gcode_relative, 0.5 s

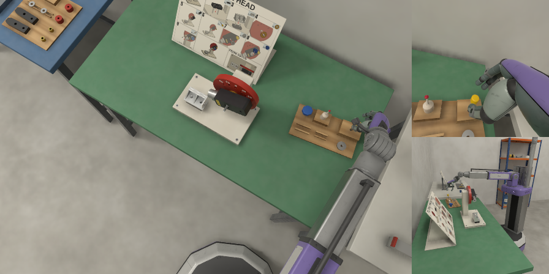R 797 -364 157, 28 18 -94, 69 -72 7, 40, tips 15 20 122, 24 75 123, 6 75 123, -9 32 78, -18 32 70. Base. Camera 391 130 1201, 27 4 -96, 11 -99 -1

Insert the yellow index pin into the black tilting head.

G91 G1 X2.4 Y-7.5 Z-2.3 A-1.8 B3.4 C2.4 S40.5
